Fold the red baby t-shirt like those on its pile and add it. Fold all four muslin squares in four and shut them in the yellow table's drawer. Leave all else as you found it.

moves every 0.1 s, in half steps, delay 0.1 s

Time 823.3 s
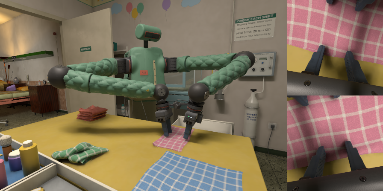C509 R530578425518598489450499414039e397501436 L551576414482598510550500586040e655483482

hold
R502500502
hold
R500500502
R498500502
R496502504
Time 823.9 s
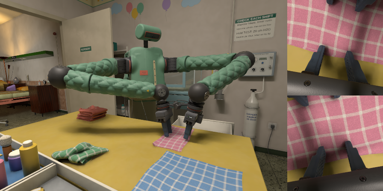C509 R530578425518598489450499414039e397501436 L551576414482598510550500586040e655483482

R496502506
R494500506
R494502506
R492502506
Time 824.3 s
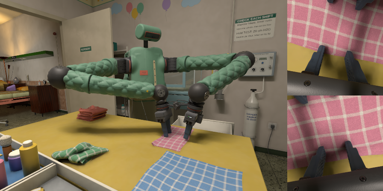C509 R530579425518598489450500414039e396502437 L551576414482598510551500586040e655483482

hold
hold
hold
L498504502
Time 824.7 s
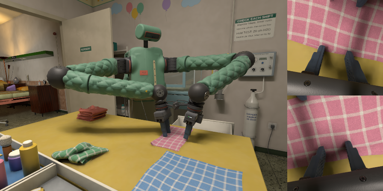C509 R529579426518598489450500414039e395502437 L551576414482598510550500586040e655483482

R498502502500500500500 L498510502
L498508502
hold
hold
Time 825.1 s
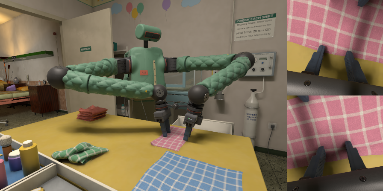C509 R529579426518598489450500414039e395502437 L550578414482598510550500586040e655484482

hold
L500498502
L498500502
R500504500 L498502502
L498504502
R498504502500500500492 L500502502500500500493
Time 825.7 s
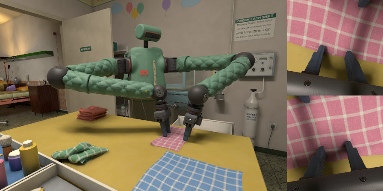C509 R529579426518598489450500414039e395502437 L550579414482598510550500586040e655484482

L500500502
L500502502
hold
R500506500 L500504504
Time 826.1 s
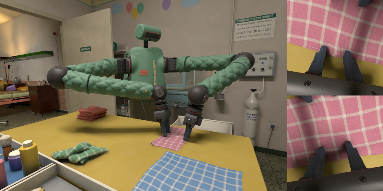C509 R529579426518598489450500414039e395502437 L550579414482598511551500586033e655485482

hold
R500504502
hold
R500504500500500500493 L500504502500500500492
hold
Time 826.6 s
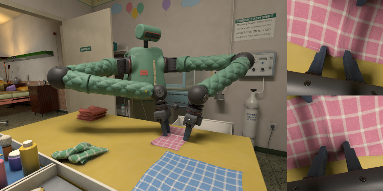C509 R529579426518598489450500414032e395502437 L550579414482598510551500586033e655485482

hold
L500502504
R498504502500500500493 L500502504500500500493
hold
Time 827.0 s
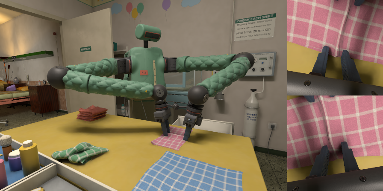C509 R529579426518598489450500413025e395502437 L550579414482598511551500586025e655485482

L500504502
hold
R500506502500502500492 L500504502500500500493
hold
R500504502
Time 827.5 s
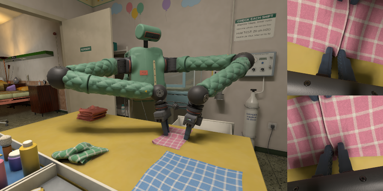C509 R529579426518598489450500414012e395502437 L550579414482598511551500586012e655485482

hold
R500504500500500500494 L500504504500500500494
R500504500500500500494 L500502504500500500494
hold
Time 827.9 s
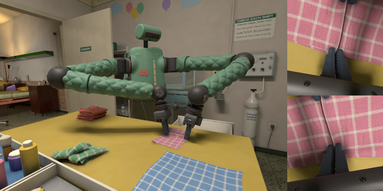C509 R529579426518598489449500414004e395502437 L550579414482598511551500586004e655485482

L500504502
R498504502
hold
hold
R500506502
hold
hold
R500504502
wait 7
R500506502
hold
hold
R498504502
hold
hold
R500506502
hold
hold
R500504502
hold
hold
hold
hold
hold
hold
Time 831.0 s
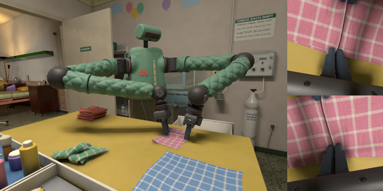C509 R529579426518598489449500414004e395502437 L550579414482598511551500586004e655485482

hold
R500506502
hold
hold
R500504502
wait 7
R500506500
hold
R498504502
hold
hold
R500506502
L500504504
hold
hold
R500494502 L500494502
R500480502 L500480502
R500462502500500502500 L500460502498500500500
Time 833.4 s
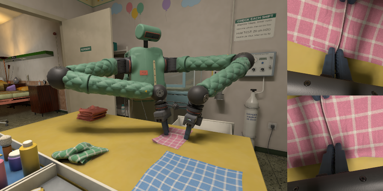C509 R529579426518598489449500414003e395502437 L550579414482598511551500586004e655485482

R500446504 L500444504
R500438506e506488498 L500436504e498476500
R500438504e502472496 L498438504e496474498
R500442504e504466494 L500440504
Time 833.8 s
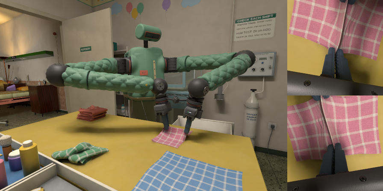C509 R529569426517598489449500414003e394498437 L550569414482598510551500586004e656480483

R502442504 L502442504
R502440506 L504440506
R504440510 L504442510e500476502
R510448522 L508448522
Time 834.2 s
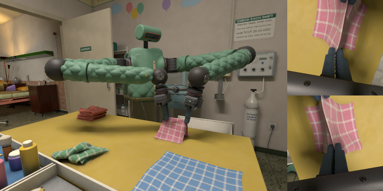C509 R529557426517598489449500414003e394491437 L550557414482598510551500586004e658474485

R516454534 L514452532
R520468542 L522466542
R527474546 L527474546
R529484548498500502500 L527486548498498502500
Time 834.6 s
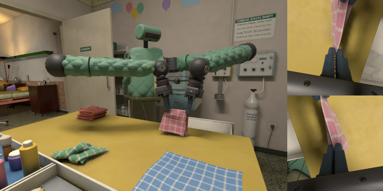C509 R532548432518598489449500414003e397487435 L553548420482598510551501586004e662469490

R529490550496500502500 L529492550496498502500e536504538
R527494550492502504500 L529496550492498504500e536504542
R525496548490502506500 L525494548490498506500
R523498544490502508500 L523498544490498506500
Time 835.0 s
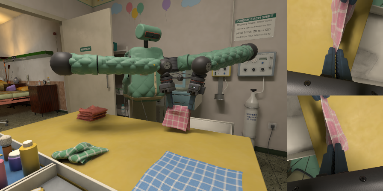C509 R538546442516598486449496414003e405485432 L559546430480598507550504587004e670468499

R520496536490502506500 L518496536490498506500
R512498526492502504500 L512498526492498504500
R506498518494502502500e524494494 L506498518494498504500
L500498510
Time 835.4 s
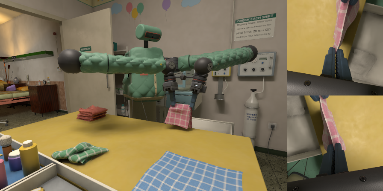C509 R542546449511597479448488415003e415483429 L563546437476597499548513587004e678470509

hold
hold
R498498502
hold
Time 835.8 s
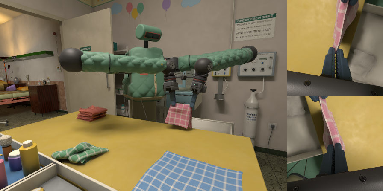C509 R543546450511597478448487416003e416482429 L564546438475597498547514587004e679470510

hold
hold
hold
hold
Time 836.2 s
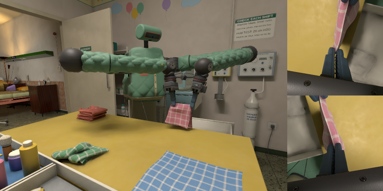C509 R543546450511597478448487416003e417482429 L564546438475597498547514587004e679471510

hold
hold
R502498510498500502500 L502496508
R506498518496500502500 L506498516498500500500
R512498526494502502500 L512498524494500502500
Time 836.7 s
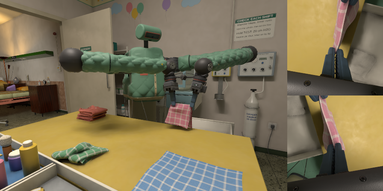C509 R543546451510597478448486416003e417482429 L564546439475597498547514587004e680471511

R516500532492502504500 L516500530492498504500
R516504536490502506500 L518502532492498506500
R516508536490502506500 L516506532490498506500e522510540
R512514530488504506500 L512512528488498506500e520514538
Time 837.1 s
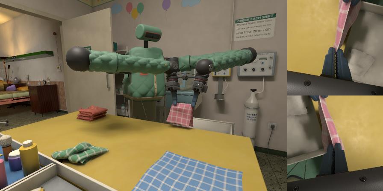C509 R546547457507596472447480417003e427481427 L568547444472596493546519587004e685473519

R508520526488504506500 L510518524488496506500
R508526522488502506500 L508526520488496506500
R506530516488502506500 L506530516488498506500
R504534512488502506500e544512497 L504534514488498506500
